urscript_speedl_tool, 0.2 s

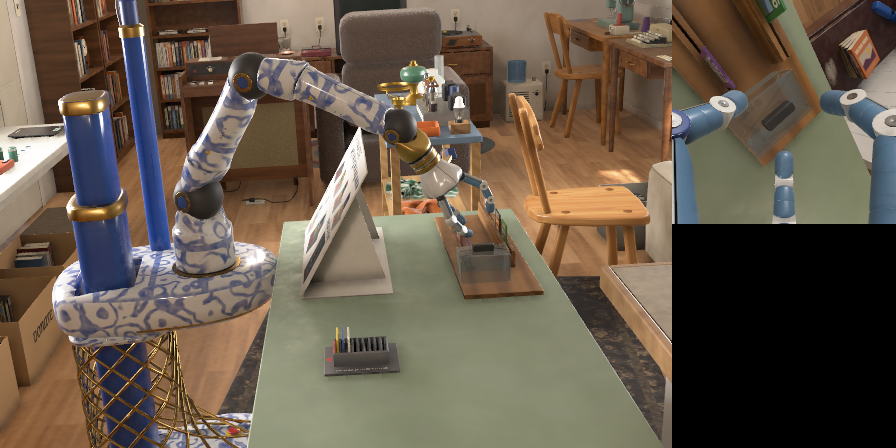R 247 586 1706, 58 81 3, 43 -27 -86, 67, tips 0 -41 147, 36 21 147, -36 21 147. Base. Camera 721, -2 32 95, 100 6 0

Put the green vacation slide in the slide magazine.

speedl(in_tool([0.191, -0.112, 0.075, -0.17, 0.16, -0.01]), a=5)
rq_move(135)
set_thumb([0.000, 0.000, 0.000])
set_index([0.000, 0.000, 0.000])
set_middle([0.000, 0.000, 0.000])
set_base([0.000, 0.000, 0.00])
